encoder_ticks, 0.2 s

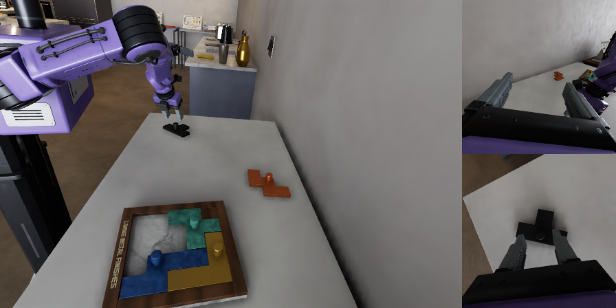R joints 114 9 61 109 75 44 31, 422 113 78, 23 41 -88, 87 -49 0, 50. L joints 138 111 48 128 -28 -39 121, 474 267 288, 63 -78 -7, -78 -61 -15, 94. Torso joints 746. Base. Camera 373 -857 482, 27 82 -51, 96 -26 9
3349,2153,2745,3286,2900,2544,2400,50,3619,3312,2592,3505,1729,1609,3429,94,746,0,0,2048

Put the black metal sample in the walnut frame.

3309,2122,2723,3251,2862,2521,2429,50,3619,3311,2591,3504,1730,1609,3428,94,746,0,0,2048
